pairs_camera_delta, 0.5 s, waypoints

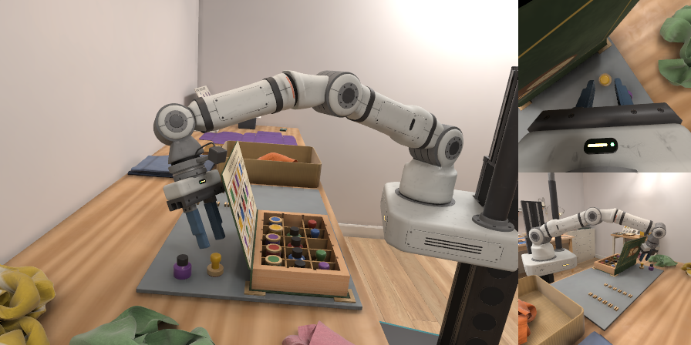R -91 123 679, 31 95 4, -53 21 -82, 36. Camera 402, 7 -96 -29

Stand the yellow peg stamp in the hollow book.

position x=+7 y=+29 z=+3 rotation rx=+0.0 ry=+0.1 rz=+0.0 grip=-2
